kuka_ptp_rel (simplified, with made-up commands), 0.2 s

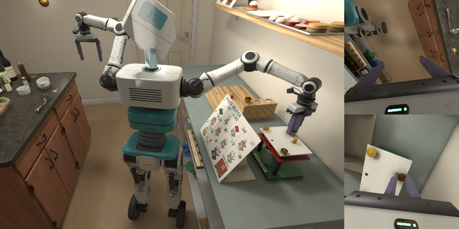R joints 138 55 69 70 59 81 -155, -15 -751 187, 0 0 -100, 46 -89 0, 27. L joints 138 -9 93 85 43 98 101, 329 502 383, 0 0 -100, 0 100 0, 128. Torso joints 392. Base. Camera -906 -289 835, 81 15 -56, 18 -98 -1

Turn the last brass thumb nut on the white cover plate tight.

R: PTP_REL {A1 -0.63, A2 0.13, A3 -0.04, A4 -0.01, A5 0.56, A6 0.35, A7 4.29}
R: GRIP(0.0)
